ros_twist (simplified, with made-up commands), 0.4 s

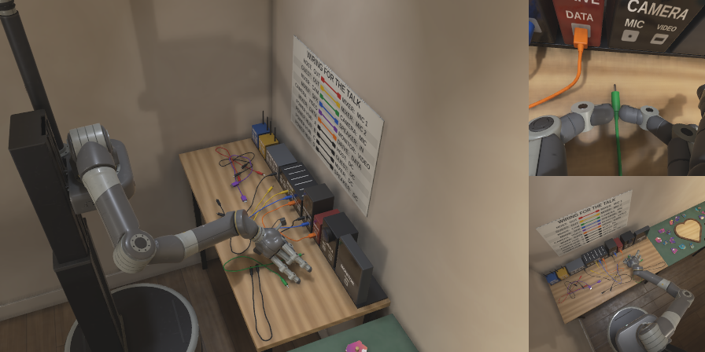R 663 -276 12, 71 -21 -68, -12 -98 17, 5, tips 0 -16 158, 30 110 168, 0 12 161, -30 110 168. Base. Camera 155 -1349 1382, 26 72 -64, 94 -35 -1

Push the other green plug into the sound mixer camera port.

twist: {linear: {x: 0.000, y: 0.000, z: 0.000}, angular: {x: 0.00, y: 0.00, z: 0.00}}
gripper: {position: 0.000}
thumb: {thumb_x: 0.000, thumb_y: 0.014, thumb_z: -0.011}
index: {index_x: 0.000, index_y: -0.013, index_z: 0.012}
middle: {middle_x: 0.000, middle_y: -0.033, middle_z: -0.023}
ring: {ring_x: 0.000, ring_y: -0.011, ring_z: 0.010}
cmd_vel: {linear: {x: 0.000, y: 0.000}, angular: {z: 0.000}}
